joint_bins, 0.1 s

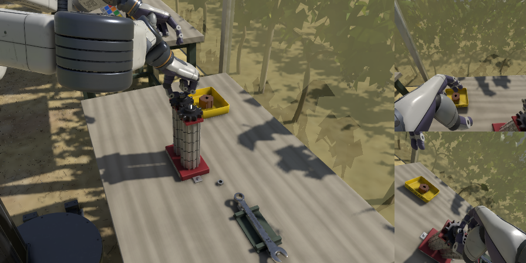R joints 94 49 -111 117 46 -62 81, 541 -169 218, 0 1 -100, 100 5 0, 5, tips 18 33 106, 18 60 108, 7 44 63, -10 42 56, -22 41 51. L joints 54 34 -56 115 32 -75 93, 575 40 293, 15 -55 -82, -96 -26 0, 69, tips 15 -5 124, 24 -89 126, 6 -89 125, -10 -40 66, -21 -39 59. Torso joints 760. Base. Camera 274 -877 677, 32 73 -61, 92 -40 1

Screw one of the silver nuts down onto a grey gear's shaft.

126 114 131 121 137 98 164 0 128 128 128 128 128 128 128 128 128 128 128 128 128 128 128 128 128 128 128 128 128 128 182 128 128 128 128 128 128 128 128 128 128 128 128 128 128 128 128 128 128 128
